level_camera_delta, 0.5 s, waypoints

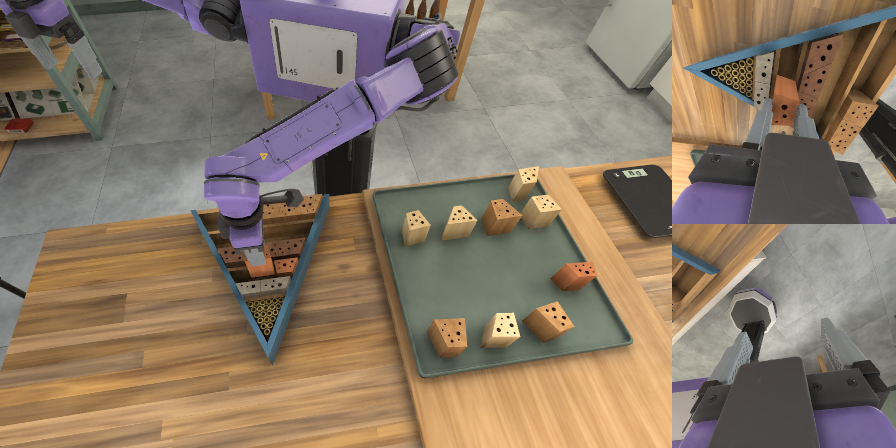R -523 436 673, 0 100 0, -96 0 30, 94. L -155 635 367, 0 100 0, -15 0 99, 31. Base. Camera 787, 0 83 56, 100 0 0

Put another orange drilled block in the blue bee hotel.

R500500500 L502532500500500500469
